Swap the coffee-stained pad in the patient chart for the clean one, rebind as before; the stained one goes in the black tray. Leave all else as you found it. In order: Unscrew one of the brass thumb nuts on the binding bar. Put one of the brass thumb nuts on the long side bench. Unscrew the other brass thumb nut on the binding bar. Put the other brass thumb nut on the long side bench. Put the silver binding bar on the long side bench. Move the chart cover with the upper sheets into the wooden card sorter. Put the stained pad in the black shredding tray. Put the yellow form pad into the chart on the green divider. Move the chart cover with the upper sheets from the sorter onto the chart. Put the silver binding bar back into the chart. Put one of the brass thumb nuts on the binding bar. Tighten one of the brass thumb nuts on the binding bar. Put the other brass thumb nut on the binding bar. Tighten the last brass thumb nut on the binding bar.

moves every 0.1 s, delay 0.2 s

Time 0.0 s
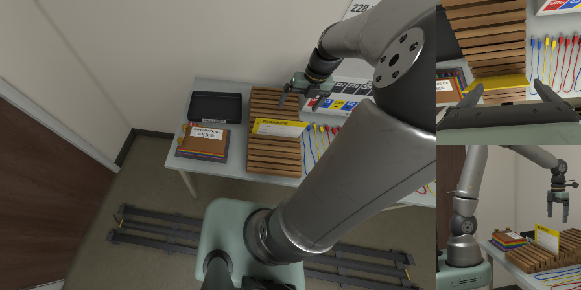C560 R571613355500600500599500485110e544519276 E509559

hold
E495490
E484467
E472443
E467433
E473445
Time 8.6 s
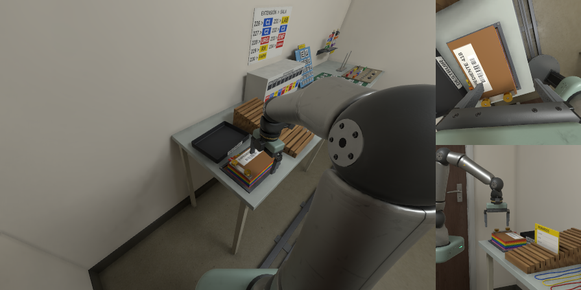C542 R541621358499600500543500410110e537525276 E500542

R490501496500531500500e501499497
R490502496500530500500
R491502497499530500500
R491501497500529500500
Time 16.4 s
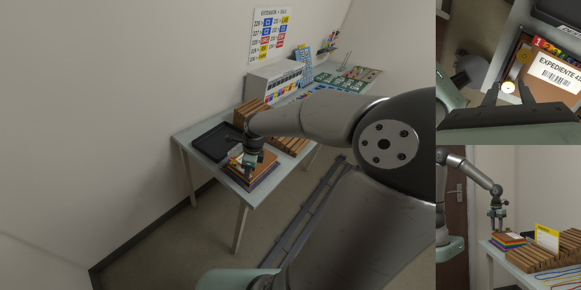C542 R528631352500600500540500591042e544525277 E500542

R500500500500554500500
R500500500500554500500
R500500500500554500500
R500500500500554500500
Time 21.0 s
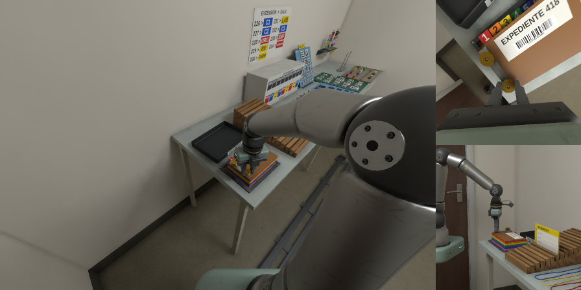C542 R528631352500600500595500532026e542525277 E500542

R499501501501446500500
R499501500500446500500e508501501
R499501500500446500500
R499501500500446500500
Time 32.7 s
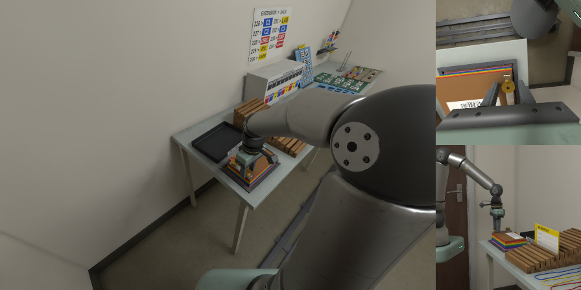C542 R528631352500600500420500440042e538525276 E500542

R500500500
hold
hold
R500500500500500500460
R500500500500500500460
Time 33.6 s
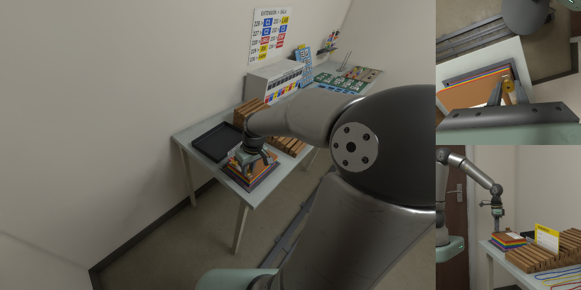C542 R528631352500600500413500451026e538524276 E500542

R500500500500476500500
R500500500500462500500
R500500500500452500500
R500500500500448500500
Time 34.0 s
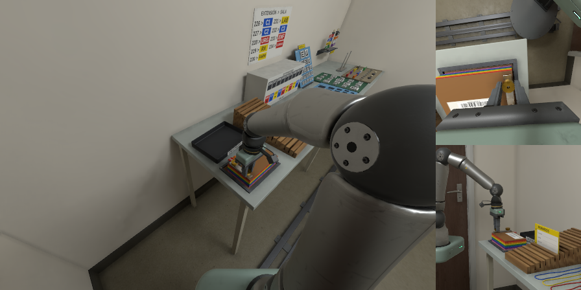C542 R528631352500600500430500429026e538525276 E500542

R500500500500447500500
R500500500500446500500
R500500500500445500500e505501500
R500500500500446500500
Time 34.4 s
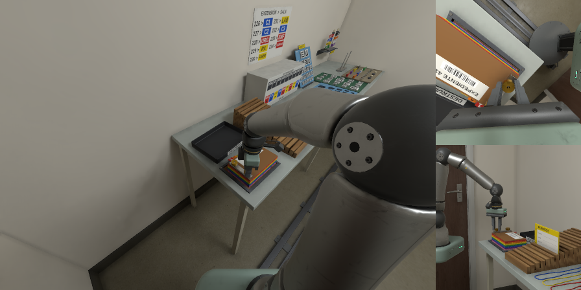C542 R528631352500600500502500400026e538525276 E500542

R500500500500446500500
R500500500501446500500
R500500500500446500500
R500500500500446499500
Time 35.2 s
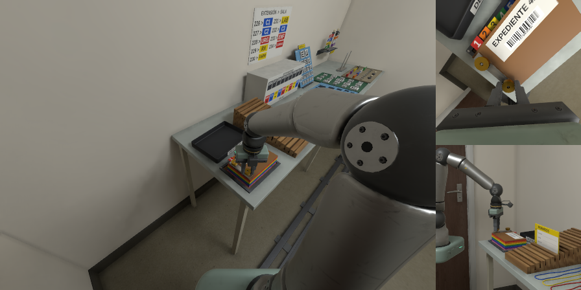C542 R528630352500600500599500512026e541525276 E500542

R500501500500446500500
R500501500500446500500
R500501500500445500500
R500501500500446500500
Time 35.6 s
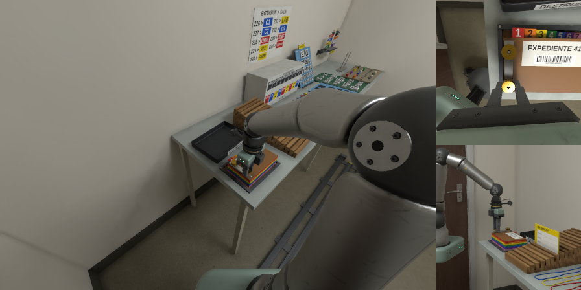C542 R528630352500600500558500581026e543525276 E500542

R500501500500446500500
R500501500500446500500
R500501500500446500500e509501501
R500501500500446500500
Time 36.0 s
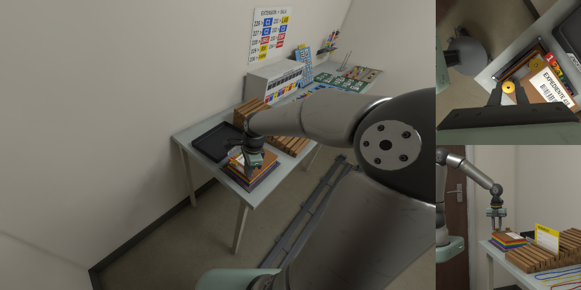C542 R528630352500600500478500598026e545525277 E500542

R500501500500449500500
R500501500500454499500
R500501500500465500500
R500501500500480500500
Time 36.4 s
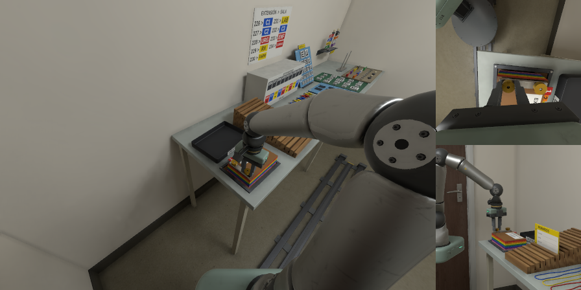C542 R528630352500600500420500560026e548526277 E500542

R500501500500491500516
hold
hold
hold
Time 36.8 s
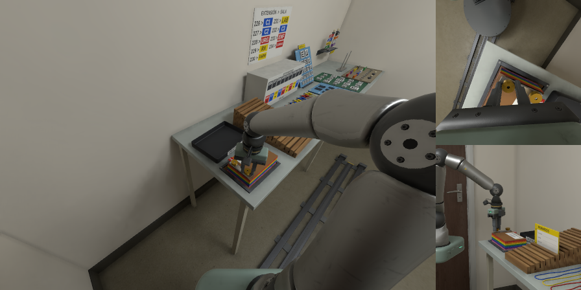C542 R528630353500600500404500527041e550526278 E500542

R500500500500504500500
R500500500500511500500
R500500500500524500500
R500500500500539500500
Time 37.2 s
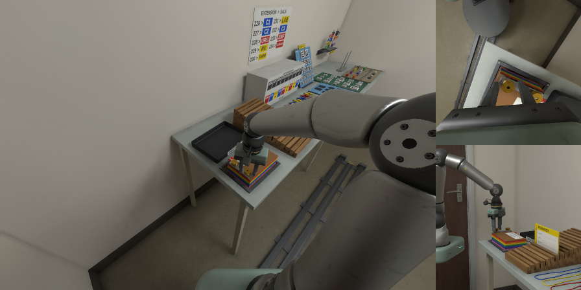C542 R528631352500600500404500530042e550526278 E500542

R500500500500548500500
R500500500500552500500
R500500500500553500500
R500500500500554500500
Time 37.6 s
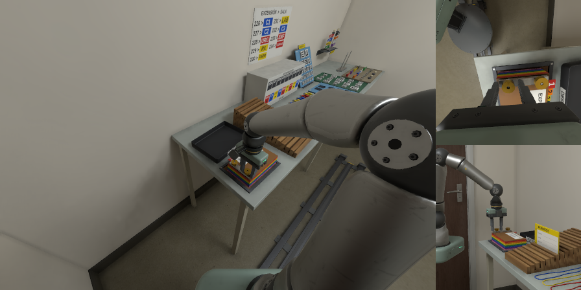C542 R528631352500600500433500575042e547525277 E500542

R500500500500554500500
R500500500500554500500
R500500500500554500500
R500500500500554500500
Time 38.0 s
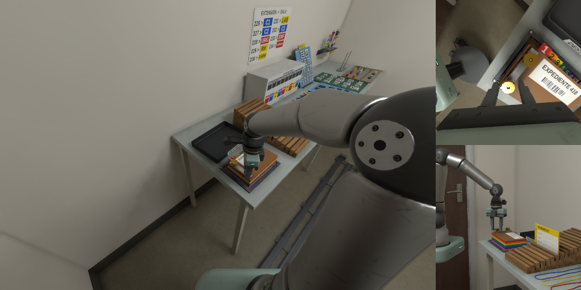C542 R528631352500600500510500599042e544525277 E500542

R500500500500554500500
R500500500500554500500
R499500500500554500500e500500500
R499500500500554500500
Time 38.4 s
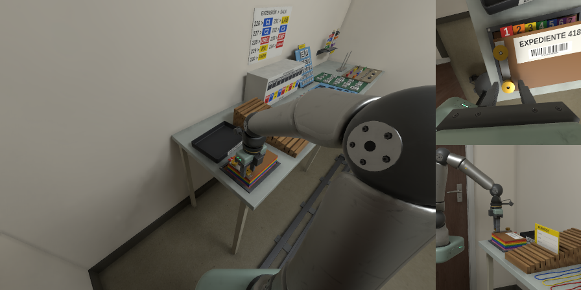C542 R528631352500600500586500551042e542525276 E500542

R501500500500554501500
R500500500500554501500
R500500500500554500500
R500500500500554500500
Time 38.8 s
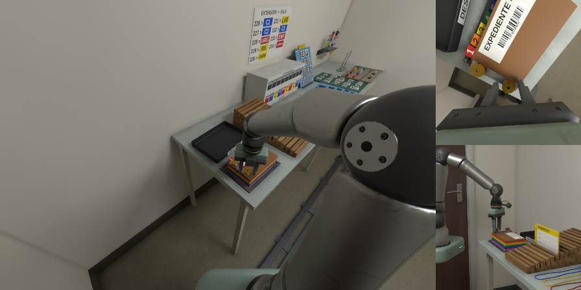C542 R528631352500600500595500470042e541525276 E500542

R500500500500554500500
R500500500500554500500
R500500500500554500500
R500500500500554500500
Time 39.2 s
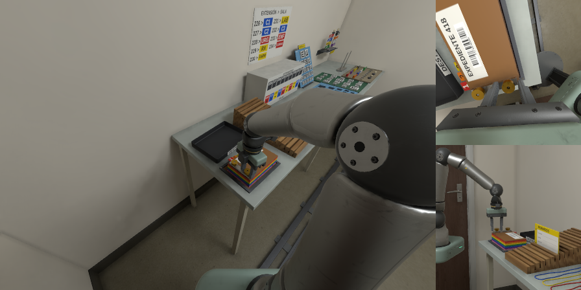C542 R528631352500600500551500414042e539525276 E500542

R500500500500554500500
R500500500501554500500
R500500500501551500500
R500500500500546500500
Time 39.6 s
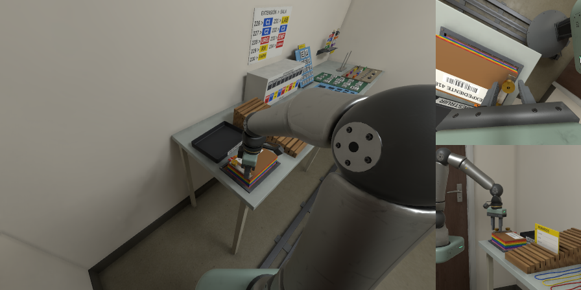C542 R528631352500600500461500408042e538525276 E500542

R500499500500535500500
R500499500500520500500
R500499500500509500500
hold
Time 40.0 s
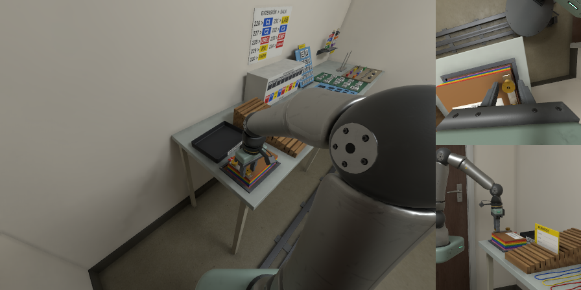C542 R528630352500600500415501447042e537524276 E500542

hold
R500500500500499500460
R500500500500499500460
R500500500500500500460
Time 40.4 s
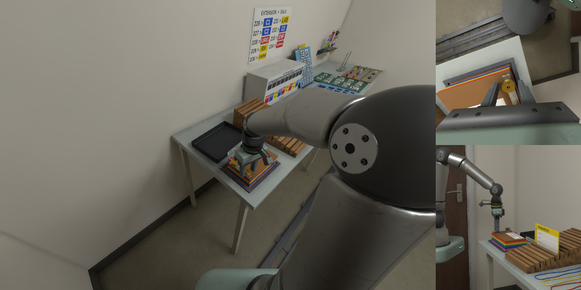C542 R528630353500600500413501451042e537524276 E500542

hold
R500500500500499500500
R500500500500492500500
R500500500500483500500
R500500500500469500500
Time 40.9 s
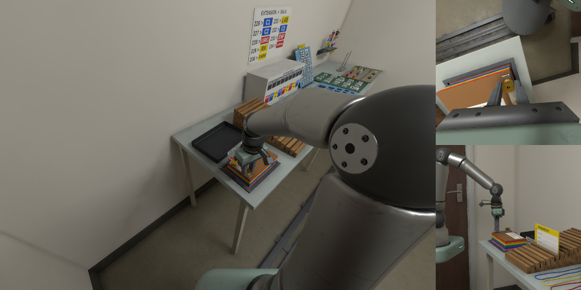C542 R528630352500600500413501451026e537524276 E500542

R500500500500456500500
R500500500500450500500e505500501
R500500500500447500500
R500501500500446500500
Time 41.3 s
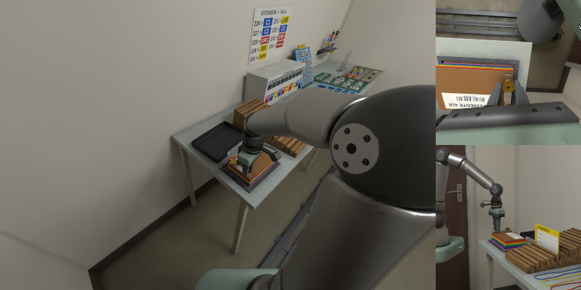C542 R528630352500600501444501417026e538524276 E500542

R500501500500446500500
R500501500500446500500
R500501500500446499500
R500501500500446499500
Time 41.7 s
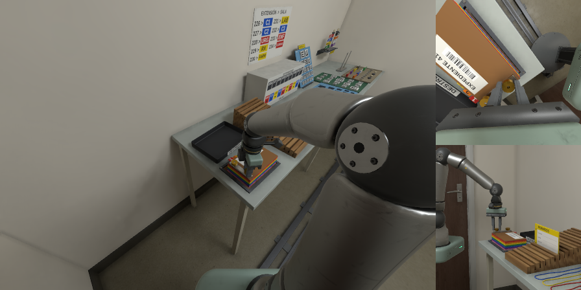C542 R528630352500600501512501401026e539524276 E500542

R500501500500446500500
R500501500500446500500
R500501500500446499500
R500501500500446499500
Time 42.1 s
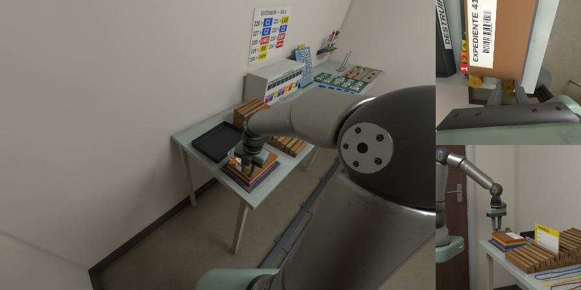C542 R528630352500600501587501451026e540524276 E500542

R500501500500446500500e507501502
R500501500500446500500
R500501500500446499500
R499501500500445499500
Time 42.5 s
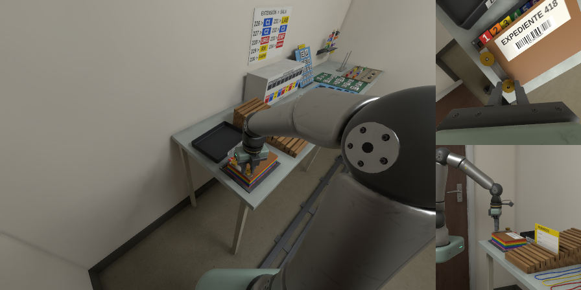C542 R528630352500600501595500532025e541525276 E500542

R500501500500446500500
R500501500499446500500
R500501500500446499500
R500501500500446500500
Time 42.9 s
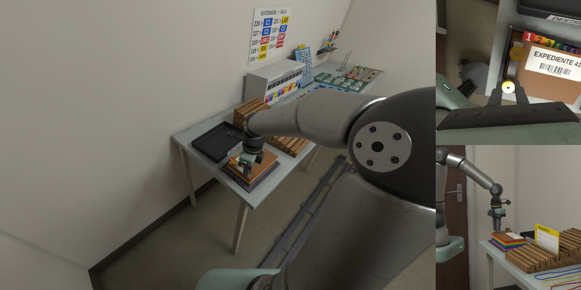C542 R528630353500600501549499587025e543525276 E500542

R500501500500447500500e508501501
R500501500500452500500
R500501500500459500500
R500501500500474500500
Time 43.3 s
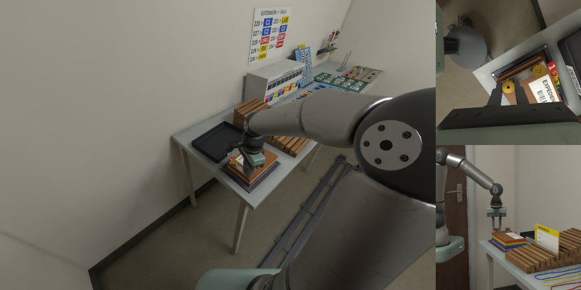C542 R528630352500600500459500591025e545525277 E500542

R500500500500488500500
R500495500500495499500
R500489500
R500489500
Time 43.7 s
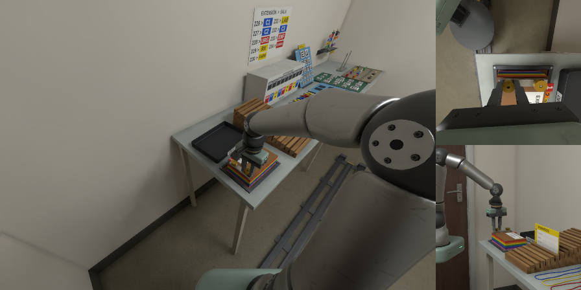C542 R528630353500600500426500567025e547525277 E500542

R500493500
hold
R500499500
hold
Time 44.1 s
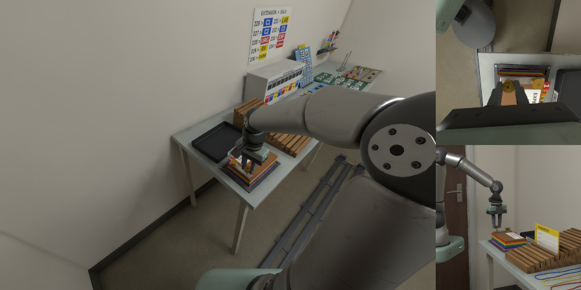C542 R528626352500600500424500565025e545525275 E500542

hold
R503498503500503501500
R509496507500506501500
R518494513500510500500
R527492518500514500500
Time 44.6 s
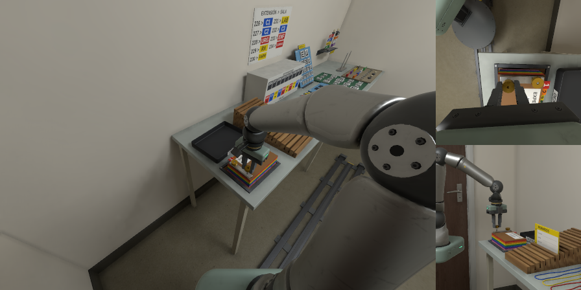C542 R528626353500600500425500566025e545525275 E500542

R535493522500517500500
R541495525501518500500
R544498525500518500500
R546500525500518500500e526512519
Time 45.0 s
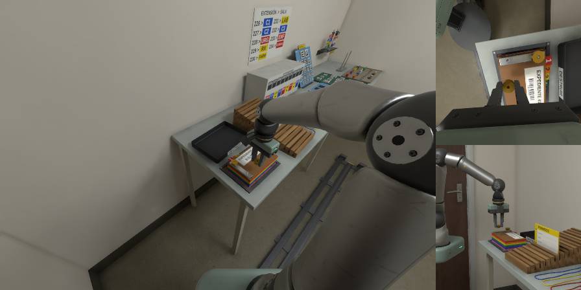C542 R538623359500600500438500578025e551526279 E500542

R546504525500518499500e526514519
R545509523500518499500
R542514522500518500500
R540519521501518500500
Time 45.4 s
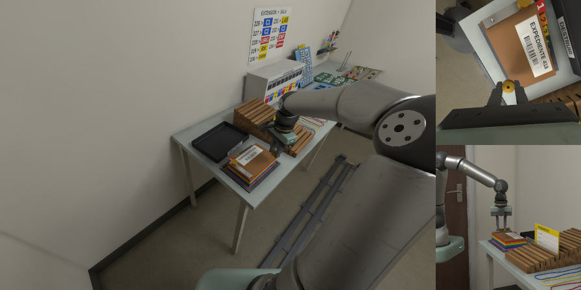C542 R560623372500600500466500594025e562532287 E500542

R535526518501518500500
R528531515500518500500
R519532510500516499500
R511530506501512499500
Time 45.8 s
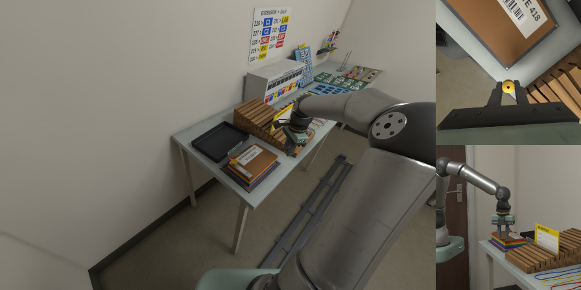C542 R576630380499600500490500599025e571539297 E500542

R505524503501507500500
R502517501500503500500
R500508500
R499502500500501500517
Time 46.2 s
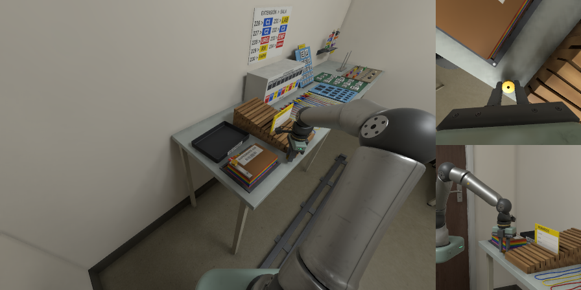C542 R584645384500600501512499599025e575545303 E500542

hold
hold
hold
hold
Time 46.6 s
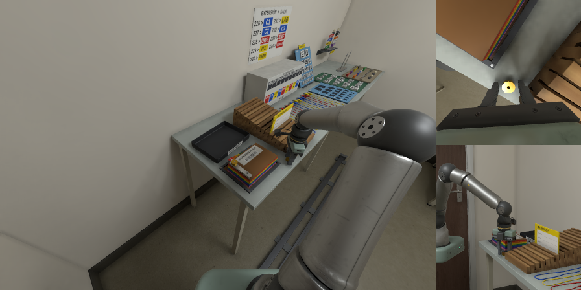C542 R584647384500600500514500599042e575546304 E500542

hold
R500494500
R500487500
R499481499500503500500
R497477499500507500500
R490471498500512500500
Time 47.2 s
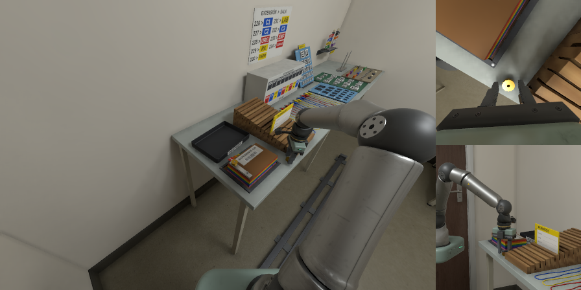C542 R584644384500600501514499599042e575545303 E500542

R481468497500516500500
R471469495500518500500
R463473492500518500500
R457478491499518500500
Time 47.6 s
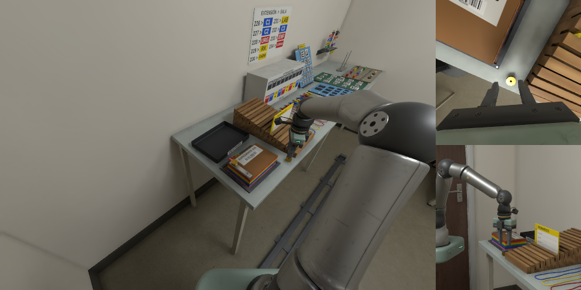C542 R579632383500600501531499595042e569539299 E500542

R453483490499518501500
R451488489500517501500
R449491488500516500500
R449495488500516500500
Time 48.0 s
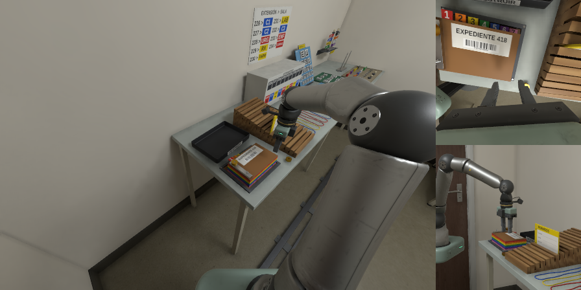C542 R561622379500600500556500583042e557533294 E500542

R450498487500517501500
R451501486500518501500
R453504486499518500500
R459506485499518500500
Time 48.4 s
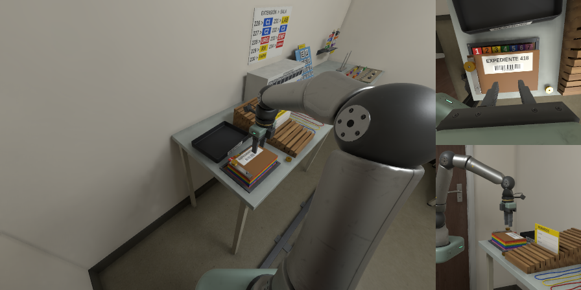C542 R538619374500600501575499566042e547529289 E500542

R467508486500517501500
R478508489500514501500
R487506492500509500500
R494503497500504500500
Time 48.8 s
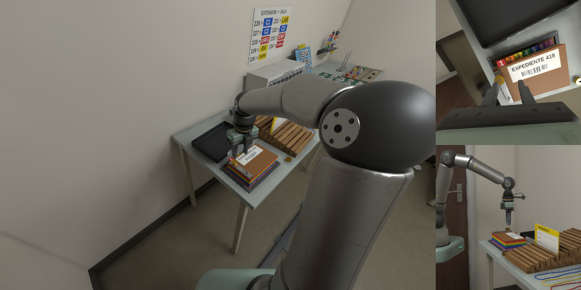C542 R521621368500600500589500546042e541527286 E500542

R499501499500503500500
R501500500500508500500
R500500500500517500500
R500500500500531501500
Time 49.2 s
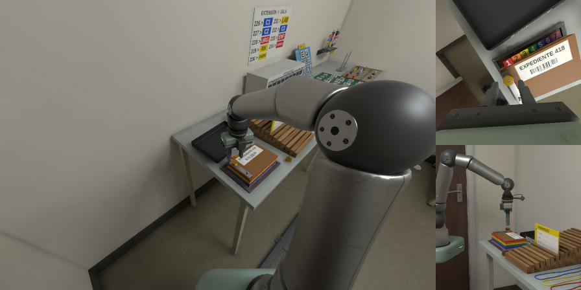C542 R516623365500600501594500534042e539527286 E500542

R500500500500543501500
R500500500500550500500
R500500501499552500500e499500501
R500500500500553501500
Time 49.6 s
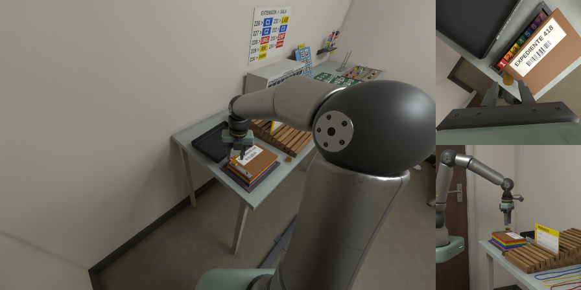C542 R516623365499600501599501489042e538527285 E500542

R500500500500553500500
R499500499500553500500
R500500500500553500500
R500500500500553501500
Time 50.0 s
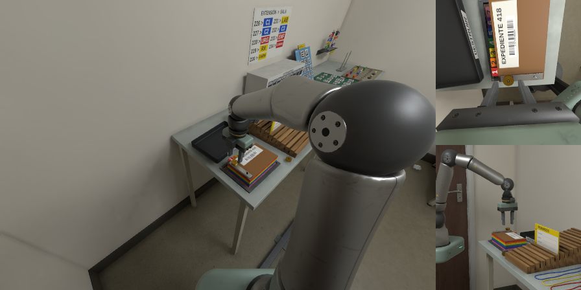C542 R516623365500600501568501427042e537527285 E500542

R500500500500553501500
R501500500500553500500
R500500500500550500500
R500500500500539500500
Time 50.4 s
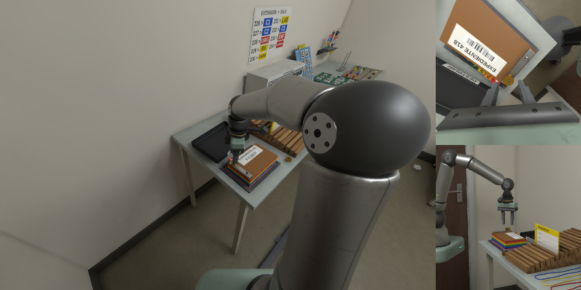C542 R516623365499600501483500401042e535527285 E500542

R500500500500526500500
R500500500500513500500
hold
hold
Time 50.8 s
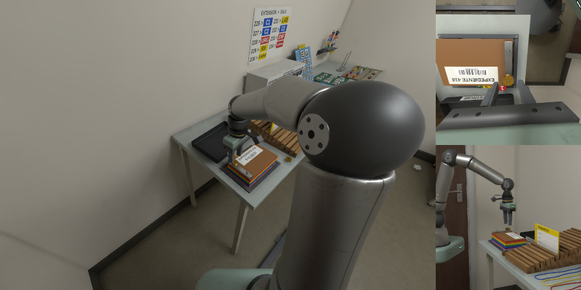C542 R516623365500600501430500429042e533527284 E500542

hold
R500506500
R500513500
R499517501499500500500
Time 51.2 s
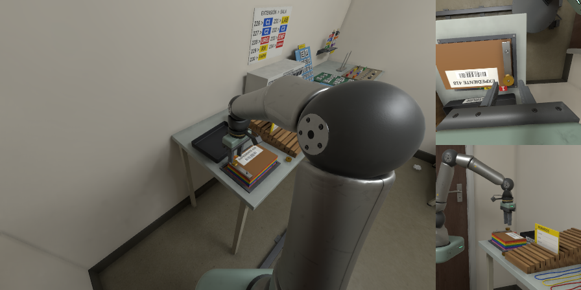C542 R516624365500600501428500431042e533527284 E500542

R499517501
R500512500
hold
R500500500
